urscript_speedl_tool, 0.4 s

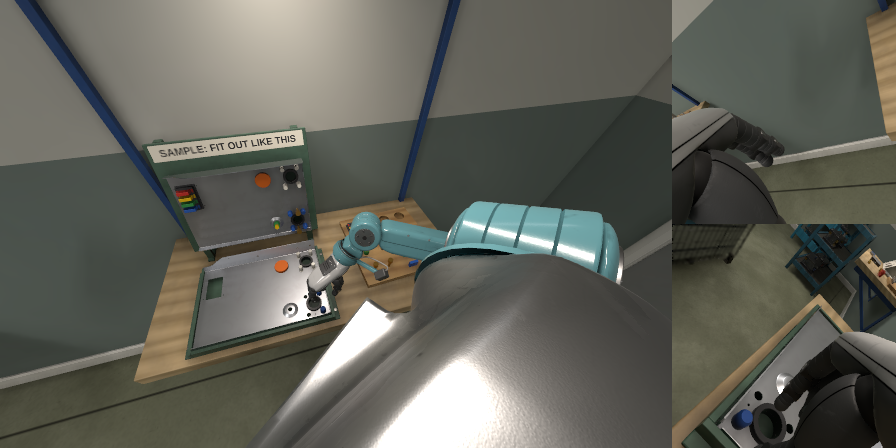R -27 553 273, 0 100 0, -93 0 -36, 21, tips 14 21 125, 16 70 126, 6 44 74. L -447 378 -98, 0 100 0, 76 0 -65, 96, tips 15 12 123, 21 -106 124, 4 -106 125. Base. Head -50 46. Camera 633, 0 72 69, 100 0 0

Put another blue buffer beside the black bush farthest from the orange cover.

speedl(in_tool([-0.079, -0.222, -0.003, -0.01, 0.00, 0.15]), a=5) # right
rq_move(204) # right
set_thumb([0.000, 0.000, 0.000]) # right
set_index([0.000, 0.000, 0.000]) # right
set_middle([0.000, 0.000, 0.000]) # right
speedl(in_tool([0.000, 0.000, 0.000, 0.00, 0.00, 0.00]), a=5) # left
rq_move(0) # left
set_thumb([0.000, 0.000, 0.000]) # left
set_index([0.000, 0.000, 0.000]) # left
set_middle([0.000, 0.000, 0.000]) # left
set_base([0.000, 0.000, 0.000])
set_head([0.00, 0.00])
